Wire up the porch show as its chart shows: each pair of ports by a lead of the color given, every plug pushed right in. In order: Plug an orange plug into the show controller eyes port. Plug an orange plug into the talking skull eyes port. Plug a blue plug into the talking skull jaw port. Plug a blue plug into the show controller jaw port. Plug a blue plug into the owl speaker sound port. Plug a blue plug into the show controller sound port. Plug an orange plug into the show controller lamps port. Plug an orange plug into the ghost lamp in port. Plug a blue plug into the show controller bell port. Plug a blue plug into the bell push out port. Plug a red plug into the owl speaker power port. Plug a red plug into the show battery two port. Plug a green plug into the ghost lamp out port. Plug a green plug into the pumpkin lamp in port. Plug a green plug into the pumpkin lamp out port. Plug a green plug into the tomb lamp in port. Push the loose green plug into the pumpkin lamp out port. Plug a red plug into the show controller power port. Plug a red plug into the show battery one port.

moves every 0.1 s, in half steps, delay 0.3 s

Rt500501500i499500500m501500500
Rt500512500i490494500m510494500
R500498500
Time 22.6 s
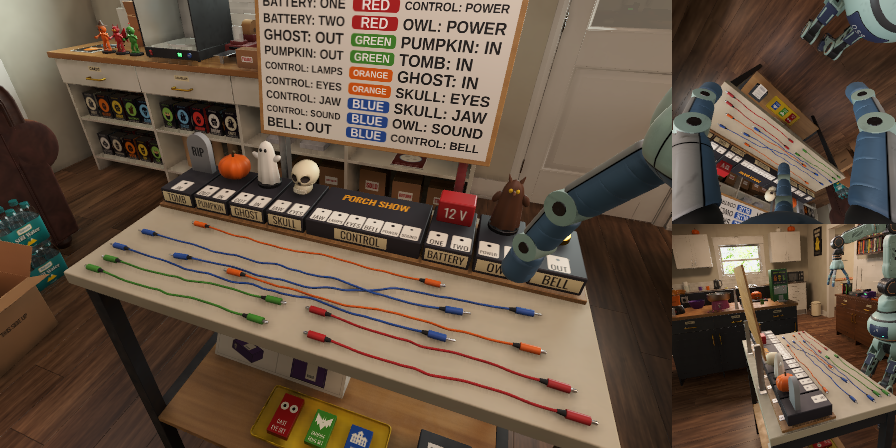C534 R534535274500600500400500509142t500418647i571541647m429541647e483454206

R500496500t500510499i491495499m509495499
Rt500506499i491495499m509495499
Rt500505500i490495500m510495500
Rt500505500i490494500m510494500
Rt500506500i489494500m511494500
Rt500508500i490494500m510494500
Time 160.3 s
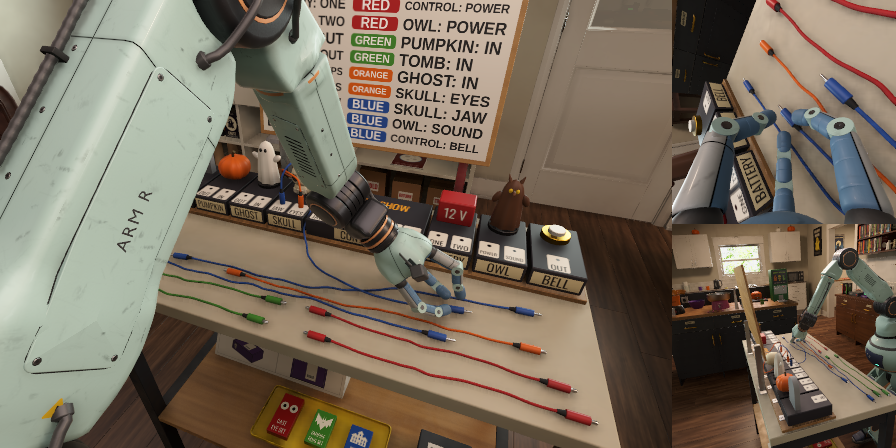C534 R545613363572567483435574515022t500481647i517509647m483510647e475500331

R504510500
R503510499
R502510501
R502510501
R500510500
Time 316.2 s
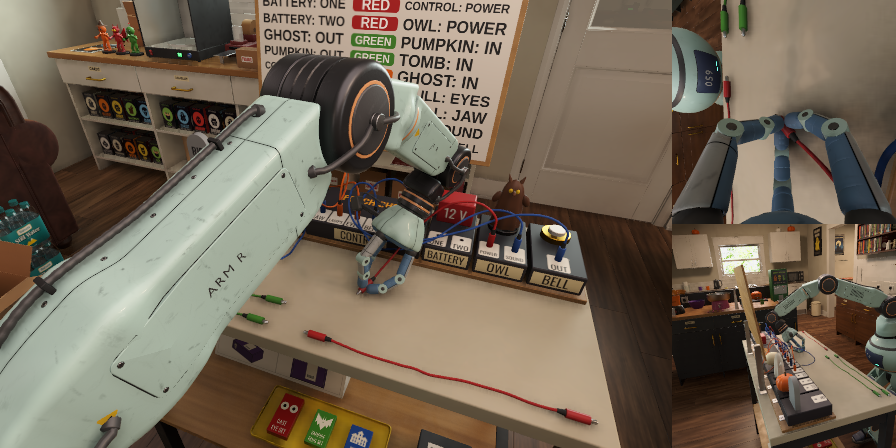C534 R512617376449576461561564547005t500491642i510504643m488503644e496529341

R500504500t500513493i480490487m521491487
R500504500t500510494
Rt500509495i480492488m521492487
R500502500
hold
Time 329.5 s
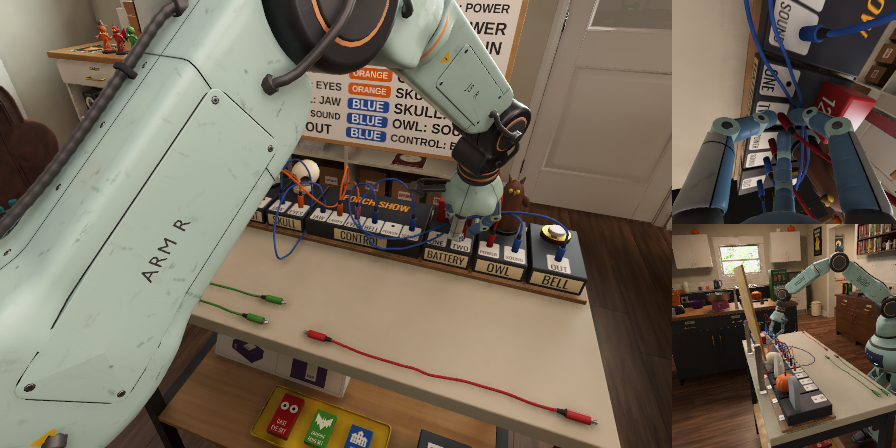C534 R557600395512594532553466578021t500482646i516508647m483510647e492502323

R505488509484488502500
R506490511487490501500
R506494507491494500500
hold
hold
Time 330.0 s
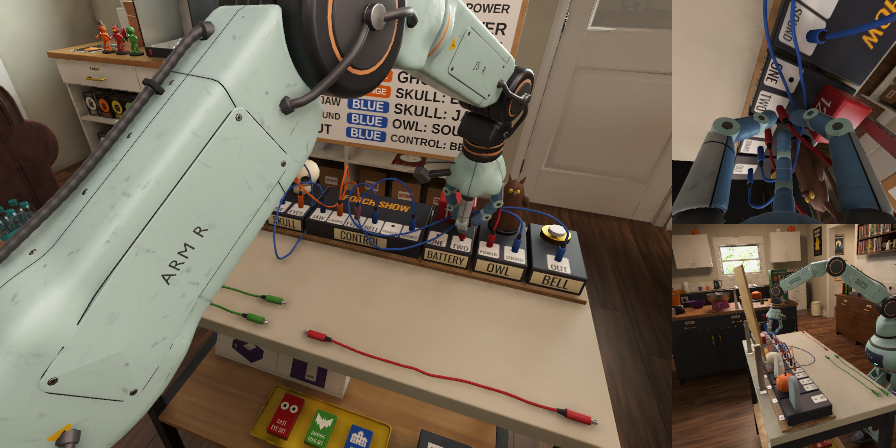C534 R558596396508598518544480588020t500482647i515509647m484509647e494507327

hold
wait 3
R497502503
R492502503t500505500i496498500m505497500
R495502502
Rt500505500i496497500m505497500
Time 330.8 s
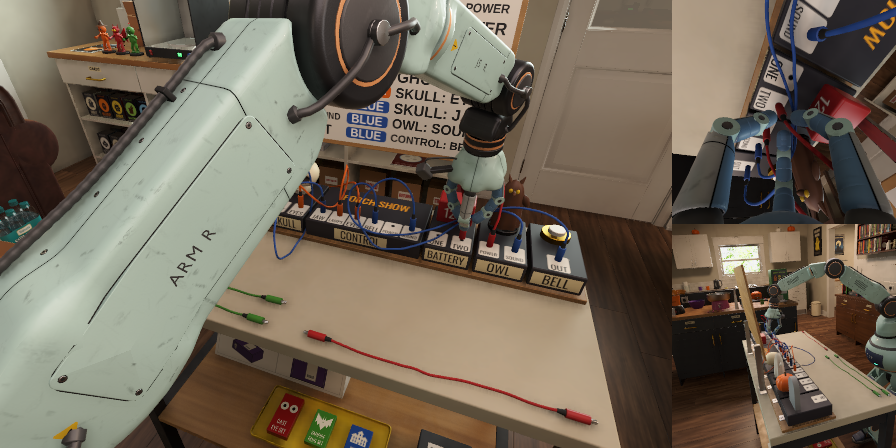C534 R559596396507599516542483589019t500482647i515509647m485509647e495509328

R500502500t500505500i495497500m505497500
R499504497t500505500i495497500m505497500
R500504496t500505500i495497500m506497500
R502504496t500500499i495497500m501500499
R502508496t500504498i495497497m506496497
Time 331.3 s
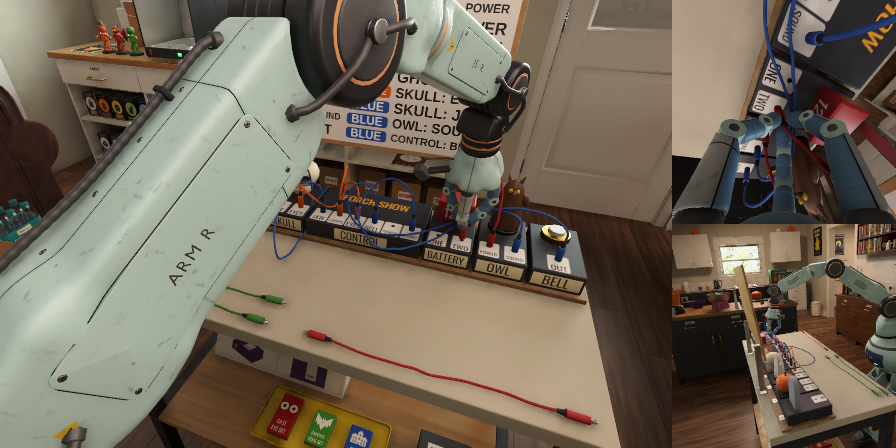C534 R558596397507599516542483589007t500488647i511506647m490505647e494509328

R502514496t500508496i490495494m511494494
R502516495t500511495i487493491m515492491
R502520495m514491492
R502522496
R499526497
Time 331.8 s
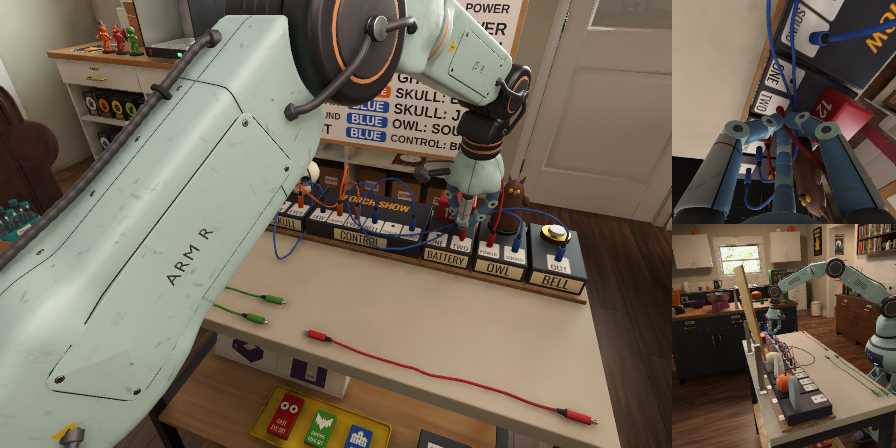C534 R558597396508598516542482589002t500491646i508505647m493505647e494509328

R499526497
R499526497
R499526497
hold
hold
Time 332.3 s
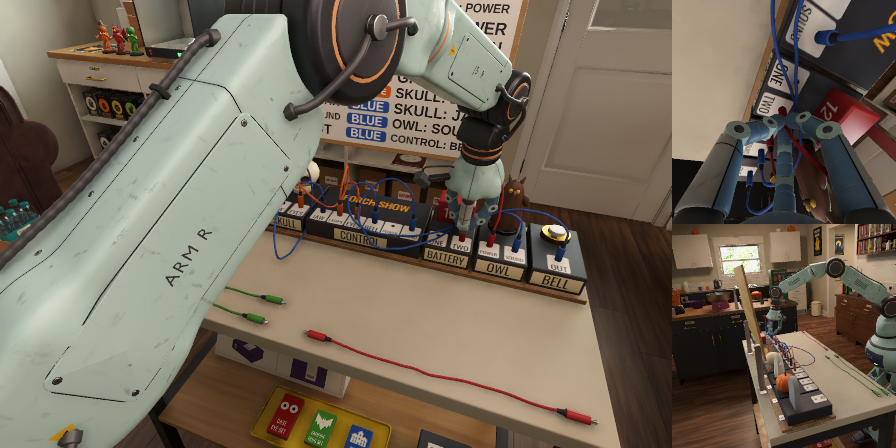C534 R558598395508598516542482589001t500493646i508505647m493506647e494509328

R500516500t500507496i489493493m511492493
R500508500t500499499i496497497m503496497
R500502500t500491500i505502499m494502499
R499494497t500489501i508504500m491504500
R495488491t500490501i509505500m490504500
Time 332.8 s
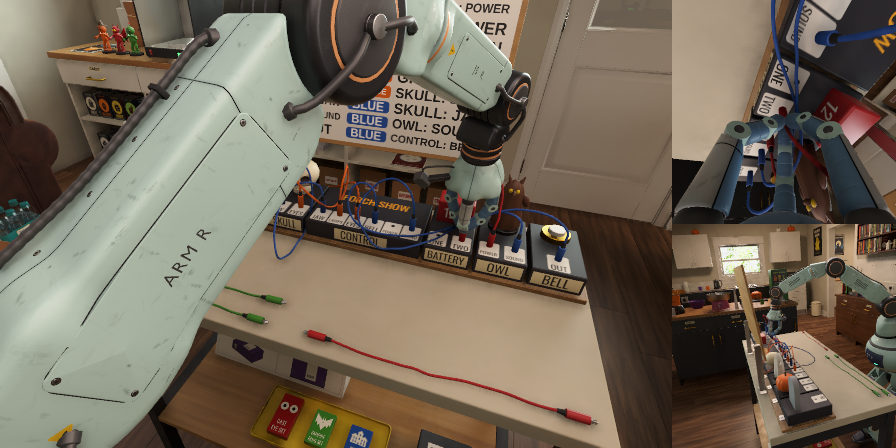C534 R558598395508598516542482589002t500493646i508505647m493506647e494509328

R492482483t500495501i505503501m494503501
R487482470t500499500m498501500
R482476457
R476466446
R470456443
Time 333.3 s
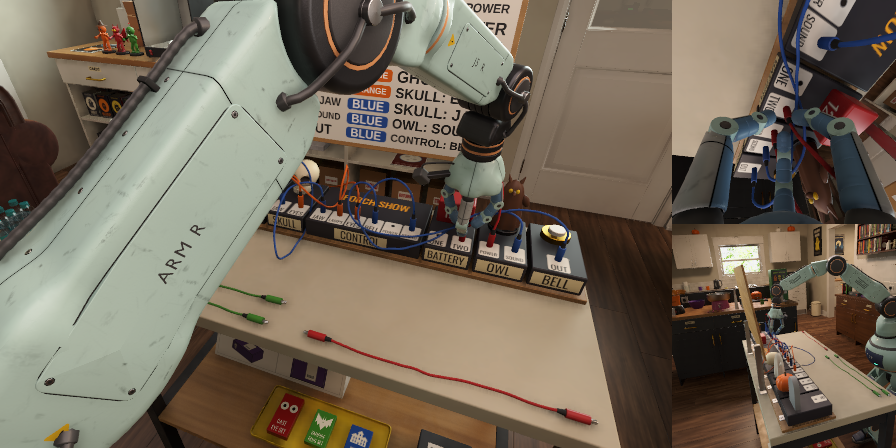C534 R557596392508598516542483589023t500481647i517510647m483510646e493506326

R461452450
R450452460498498499500
R435460469488486497500
R423470477476472494500
R416486487471464492500
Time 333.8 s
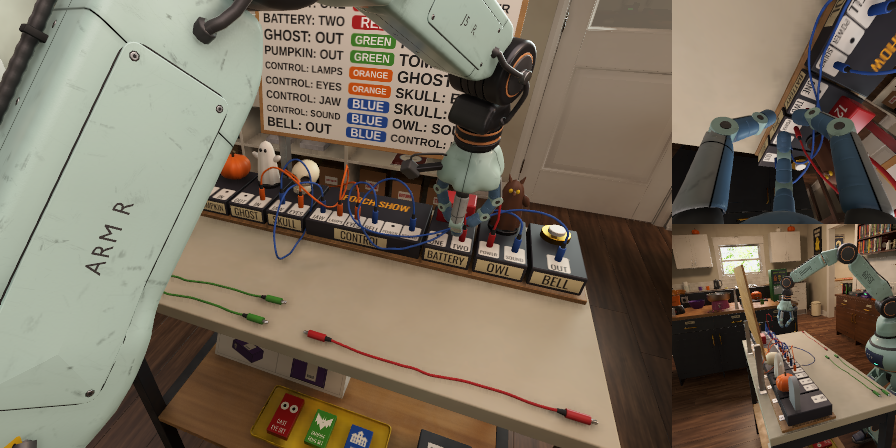C534 R548585378508598516542482589023t500481646i517510647m483510646e484492316

R413500494467460490500
R411508498467460490500
R410512500466460492500
R410512500467460490500
R409514499467460490500
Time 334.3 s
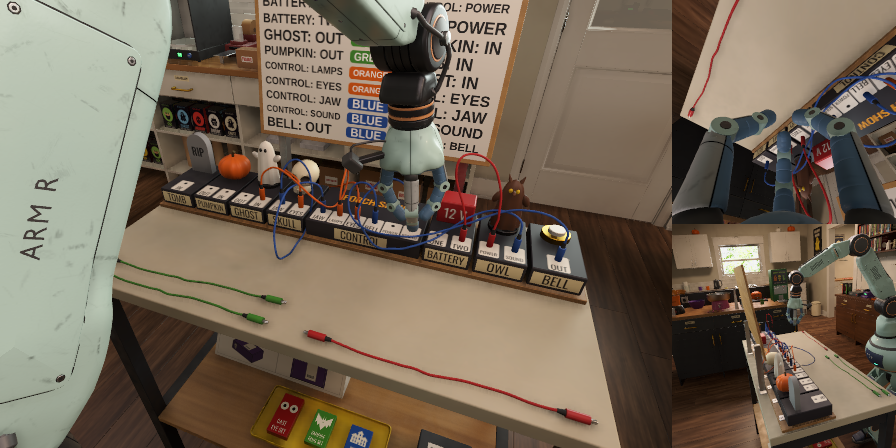C534 R526580373514599496513502599023t500481646i517510647m483510646e471484311

R409514499469460491500
R409514499469460491500
R409514497467460490500
R409514497467460490500
R409516497469462491500
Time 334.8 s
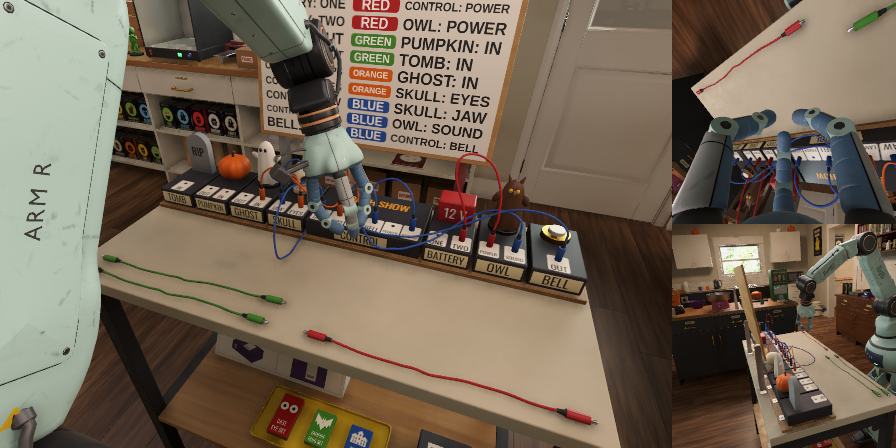C534 R501584373529592475477532592023t500481646i517510647m483510646e462484315

R412518496469462491500
R417532496466460492500
R427548496468460493500
R444564497469462491500
R462574496474466491500
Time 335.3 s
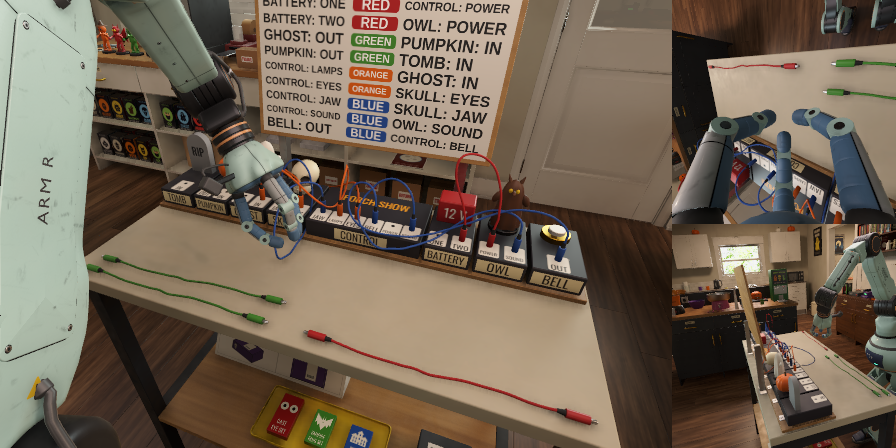C534 R477588372549579464451560564023t500481646i517510647m483510646e451488323

R476574496483478495500
R484562497
R490548498
R494538499
R496520500
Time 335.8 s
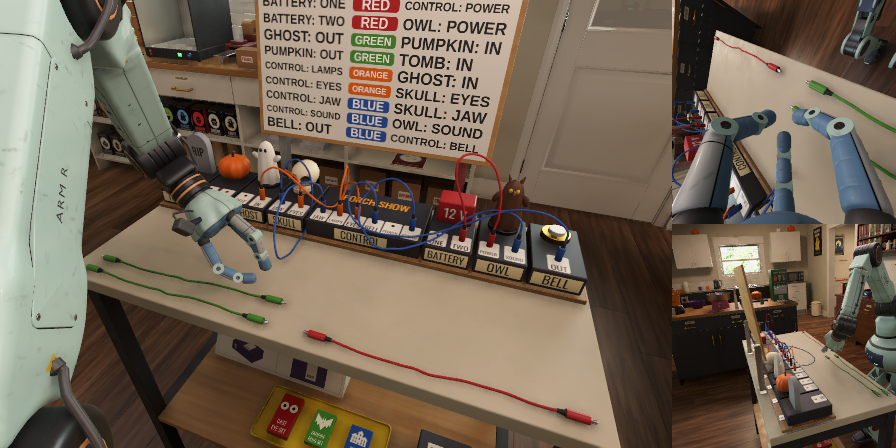C534 R466605371565566463442575532023t500481646i517510647m483510646e440499337

hold
R500500500
hold
hold
hold
hold
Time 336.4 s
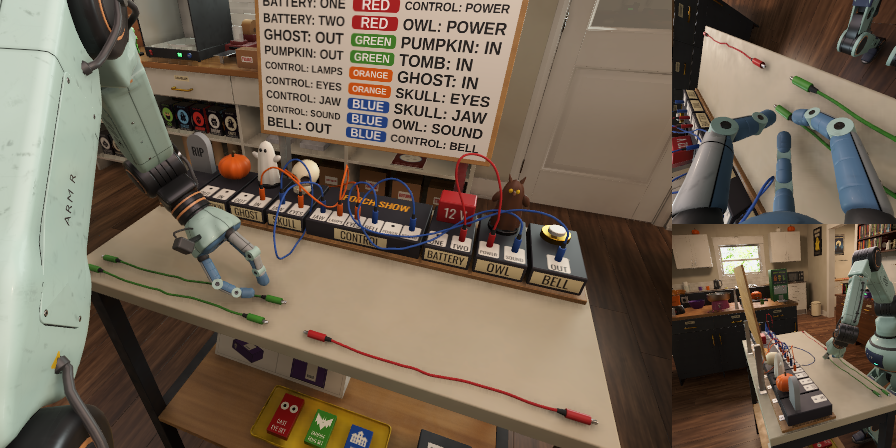C534 R465612371565567463442575533023t500481646i517510647m483510646e439504341

R503500499500498500500
R506502496500494500500
R507504494500490500500
R507504494500488500500
R509502495500490500500
R509502495500490500500
R509504495500490500500
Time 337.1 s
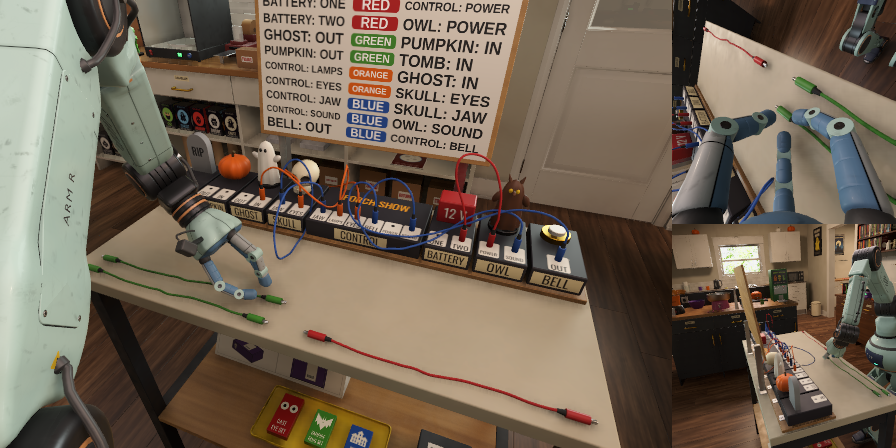C534 R466612370566567466441574530023t500481646i517510647m483510646e439503340

R509504495500490500500
R509504495500490500500
R507502494500490500500
R506504496500490500500
R506506496500492500500
